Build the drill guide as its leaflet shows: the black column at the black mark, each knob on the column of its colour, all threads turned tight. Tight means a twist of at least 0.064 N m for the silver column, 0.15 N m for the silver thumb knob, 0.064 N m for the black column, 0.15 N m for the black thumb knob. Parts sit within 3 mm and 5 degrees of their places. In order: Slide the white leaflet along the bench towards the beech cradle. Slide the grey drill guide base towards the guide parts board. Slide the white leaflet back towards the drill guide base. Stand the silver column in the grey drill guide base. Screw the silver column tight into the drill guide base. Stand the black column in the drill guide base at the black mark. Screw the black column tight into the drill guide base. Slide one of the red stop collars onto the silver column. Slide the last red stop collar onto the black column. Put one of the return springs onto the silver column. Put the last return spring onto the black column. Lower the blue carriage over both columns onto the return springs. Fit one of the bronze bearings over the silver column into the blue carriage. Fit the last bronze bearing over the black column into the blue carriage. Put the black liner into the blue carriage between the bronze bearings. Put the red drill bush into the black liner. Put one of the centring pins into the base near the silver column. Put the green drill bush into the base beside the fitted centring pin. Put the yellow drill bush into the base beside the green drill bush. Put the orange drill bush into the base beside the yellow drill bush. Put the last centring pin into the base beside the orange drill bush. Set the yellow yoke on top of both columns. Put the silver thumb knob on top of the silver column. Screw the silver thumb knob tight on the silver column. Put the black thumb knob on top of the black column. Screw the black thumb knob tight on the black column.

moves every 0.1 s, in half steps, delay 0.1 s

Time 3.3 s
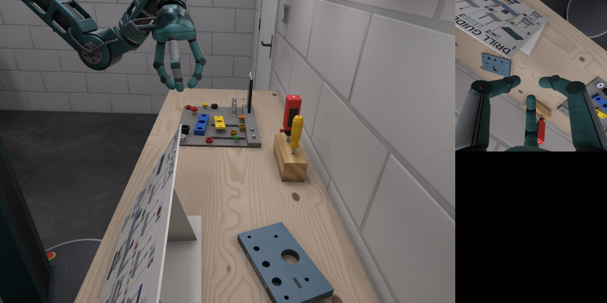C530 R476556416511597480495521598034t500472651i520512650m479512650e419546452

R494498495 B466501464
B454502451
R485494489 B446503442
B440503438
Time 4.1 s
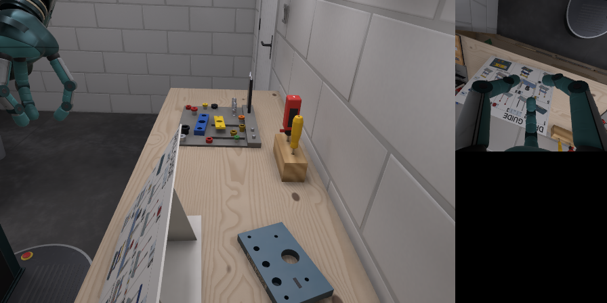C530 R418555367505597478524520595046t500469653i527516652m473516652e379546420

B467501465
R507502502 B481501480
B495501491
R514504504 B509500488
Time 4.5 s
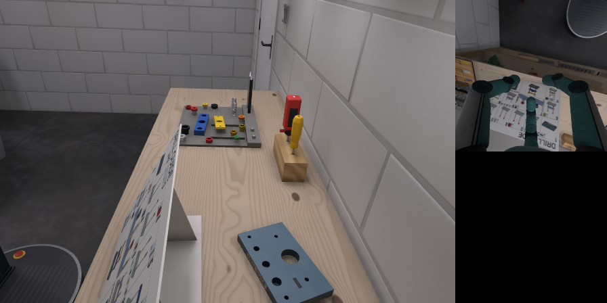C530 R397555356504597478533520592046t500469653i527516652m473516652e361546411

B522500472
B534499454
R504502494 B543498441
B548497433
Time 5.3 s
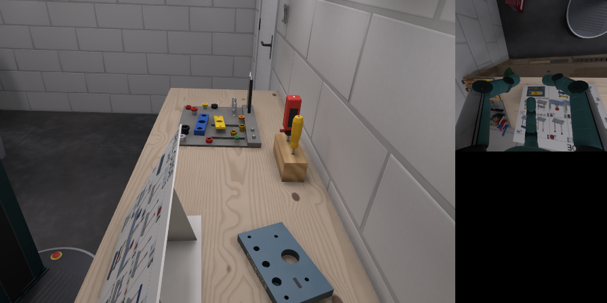C530 R401556321495597478560520578046t500469653i527516652m473516652e381546386

B523499467
B511500485
R495496506 B507500505
B514500522
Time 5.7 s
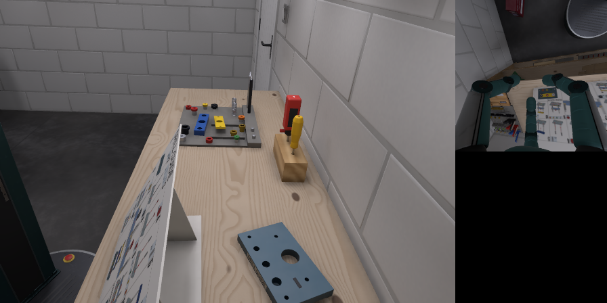C530 R400556315494597478564520574046t500469653i527516652m473516652e385546380

B525501539
R514504499 B535501552
B543502561
R515506498 B548503568
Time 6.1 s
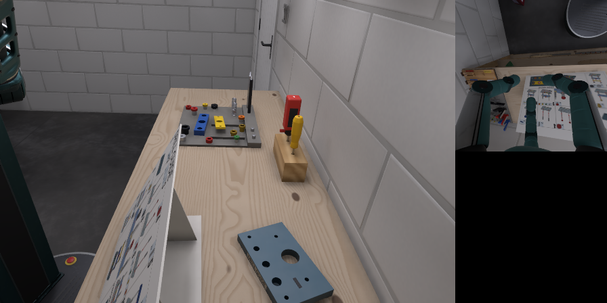C530 R424555321498597477555520581046t500469653i527516652m473516652e398546383

B548503570
B545503564
B540502556
B532501545
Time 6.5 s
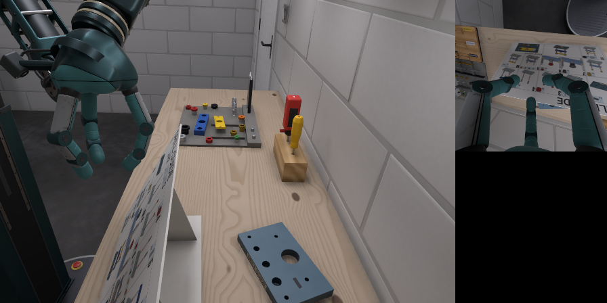C530 R467556338501597477537520591046t500469653i527516652m473516652e427546393

R495498497 B522501531
B511500516
R490498494
hold
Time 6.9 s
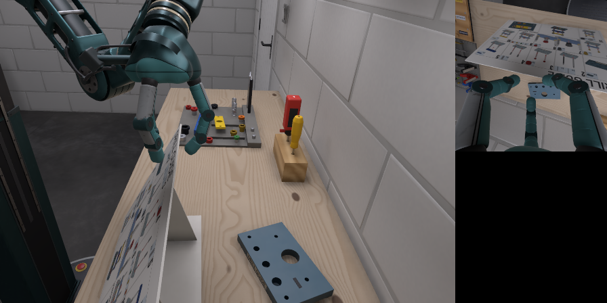C530 R482556346503597477530521593046t500469653i527516652m473516652e441546400

hold
hold
hold
hold
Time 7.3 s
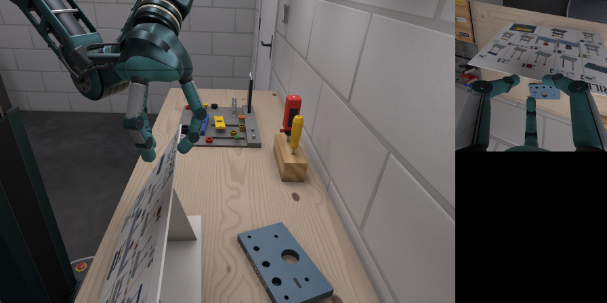C530 R480555346504597478530520593046t500469653i527516652m473516652e440546399

hold
hold
hold
hold
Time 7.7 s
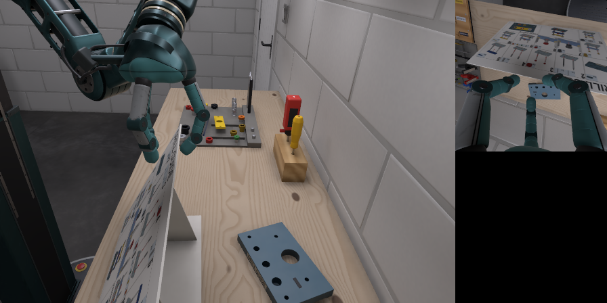C530 R480555346504597478530520593046t500469653i527516652m473516652e441546399

R501514498
R501530496
R498536494
R496532493
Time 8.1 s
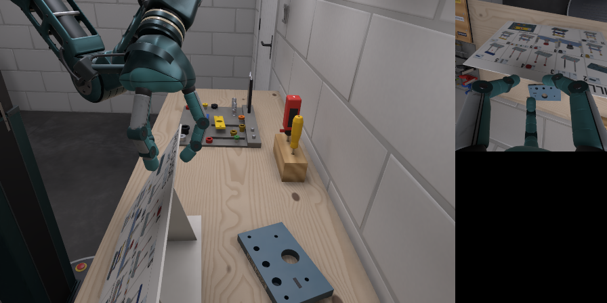C530 R481561345503597478530520593046t500469653i527516652m473516652e438548400

R497518495
hold
R501500502
hold
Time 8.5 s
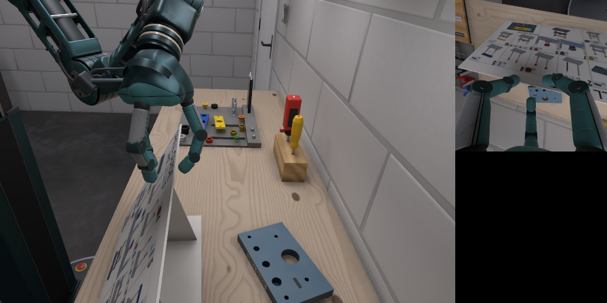C530 R480563344504597478530520593046t500469653i527516652m473516652e437549400

hold
hold
hold
hold
R498514499
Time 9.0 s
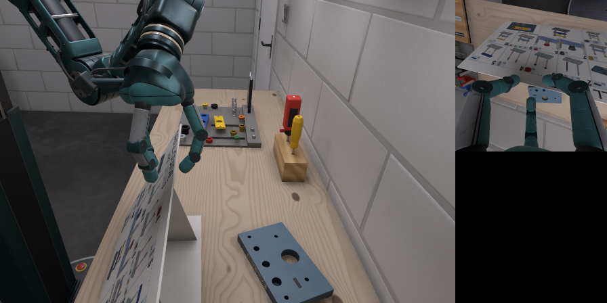C530 R480563344503597478530520593046t500469653i527516652m473516652e437549400

R496530499
R496544501
R498548501502502499500
R500542500
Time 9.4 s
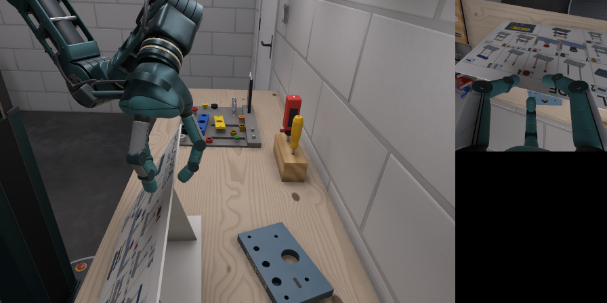C530 R479570344503597478530520593046t500469653i527516652m473516652e434552402

R498532501500500500500
R500516500
hold
hold
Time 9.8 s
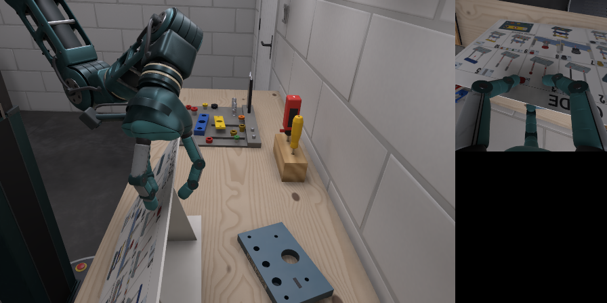C530 R479576344503598478531520593046t500469653i527516652m473516652e432554403

hold
Rm508495502
Rm510494500
Rm511493499
Rm514492496
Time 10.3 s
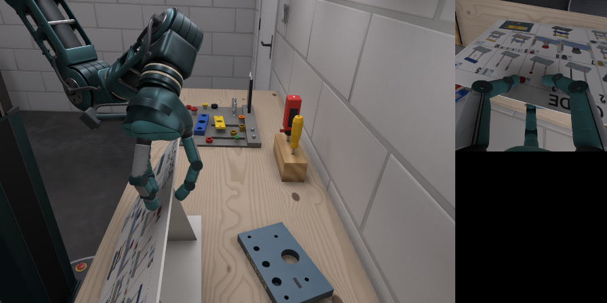C530 R479575344503598478531520593039t500469653i527516652m481511653e433554403

Rm513492496
Rm513493496
Rm513493495
R498500501m513493494
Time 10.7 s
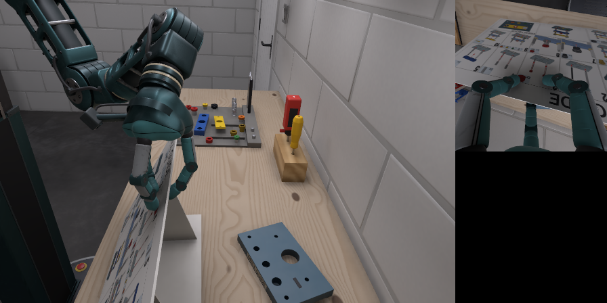C530 R479575344503598478530520593030t500469653i527516652m493504650e433554403

Rm513492493
Rm514492491
Rm516491488
Rm516491487
R499502498
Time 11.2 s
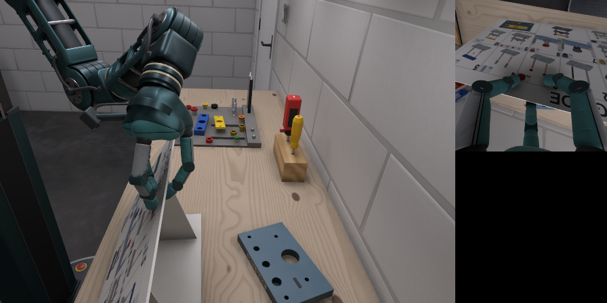C530 R479575344503598478530520593029t500469653i528516652m496502649e433554403

R499502488m516491487
R497500472
R495500448
R493500427m505497496
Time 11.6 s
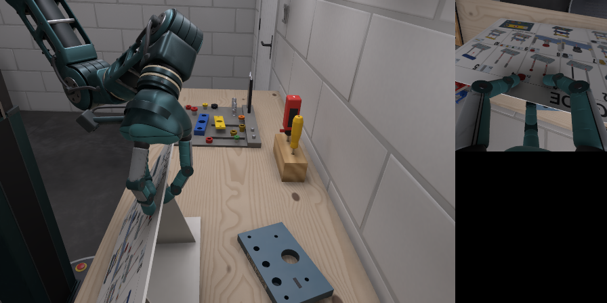C530 R479575340503598478530520593029t500468653i528516652m496502649e433553401

R492500413m507496493
R490498407m509495492
R490498406m511493491
R490498407m515492488
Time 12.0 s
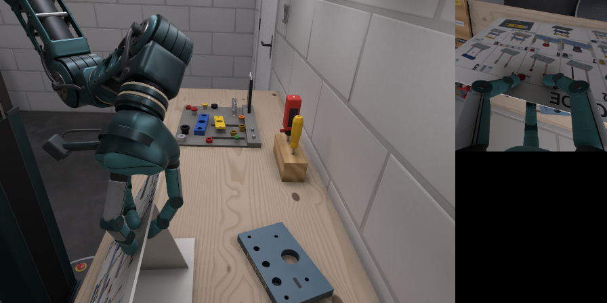C530 R477576321503598479531520593030t500468653i528516652m495503649e434547392

R490498414m516491487
R491498426
R494498444
R496498462m506497497
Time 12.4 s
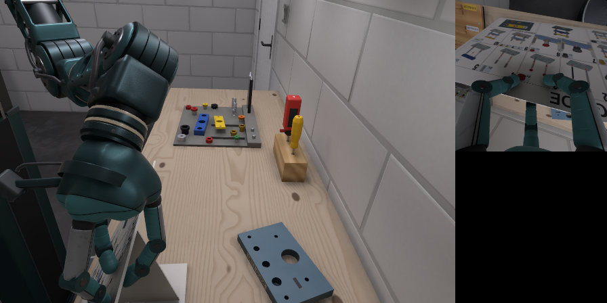C530 R475576303503598478531520593029t500468653i528516652m496502649e435537379

R499498482m509495495
Rm512493493
Rm514492491
Rm516491488
R501500502m512493491
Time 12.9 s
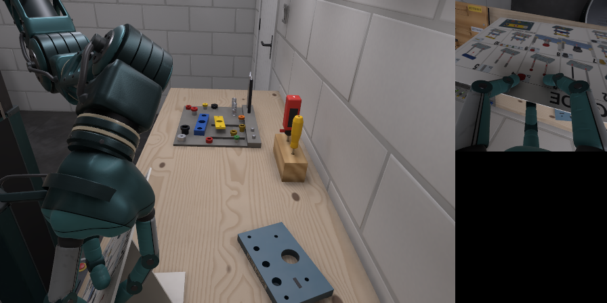C530 R475575300503598478531520593029t500468653i528516652m496502650e435535377

Rm504498497
Rt500499500i501500500m499500500
Rt500498500i501501500m499501500
Rt500497500i502501500m498501500
Rt500497500i503502500
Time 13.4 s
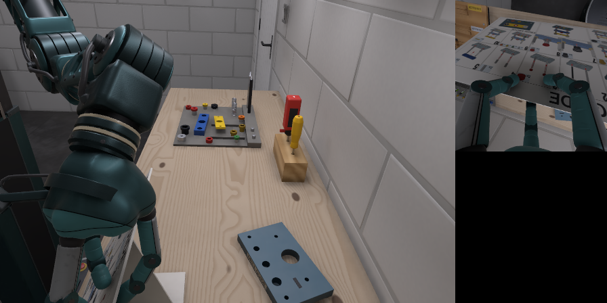C530 R475576300503598478530520593033t500466653i529517652m494504650e435535377

Rt500495500i505503500m493504500
Rt500490500i509505500m480511501
Rt500486500i513507500m467519500
Rt500484500i515509500m465520500
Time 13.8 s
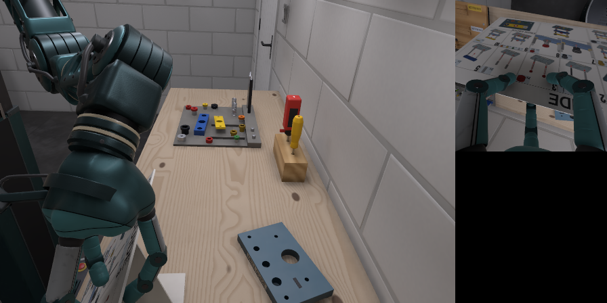C530 R475576300503598478531520593059t500456653i537522653m477513652e435536377

Rt500483500i516510500m474515501
Rt500483500i517510500m482510501
Rt500483500i516509500m486508501
Rt500490499i509505499
